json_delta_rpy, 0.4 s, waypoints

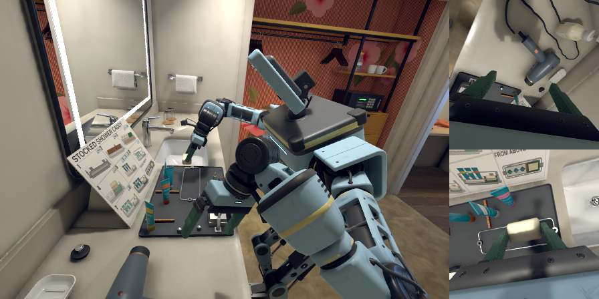R 512 -180 127, 41 -1 -91, -3 -100 0, 67. L 461 357 208, 41 0 -91, 85 37 38, 110. Base. Camera 509 704 567, -17 -90 -41, -99 15 8

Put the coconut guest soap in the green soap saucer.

{"right": {"position": {"x": -109.2, "y": 117.3, "z": 6.1}, "rotation": {"roll": 0.2, "pitch": 0.5, "yaw": -1.3}, "grip": 0.51}, "left": {"position": {"x": -0.3, "y": 0.1, "z": -0.2}}, "base": {"forward": 0.0, "left": 0.1, "turn_left": 0.0}}
